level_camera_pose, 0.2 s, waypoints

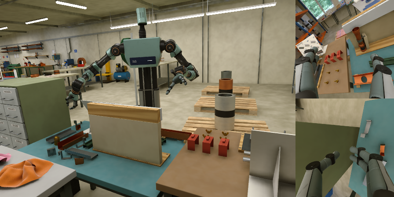R -700 417 1652, -51 82 25, 78 57 -27, 25, tips 0 -21 145, 12 21 146, -12 20 147. L 171 248 1304, -28 39 -88, -72 52 46, 126, tips 0 75 145, 12 -74 147, -12 -74 147. Base. Camera 614, -1 23 97, 100 6 0
R325604663449582525578557473025t500500500i500500500m500500500 L543562576472539412428552546126t500500500i500500500m500500500 B500500500

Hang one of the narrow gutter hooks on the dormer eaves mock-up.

R327612666450585516586551500025 B500499500
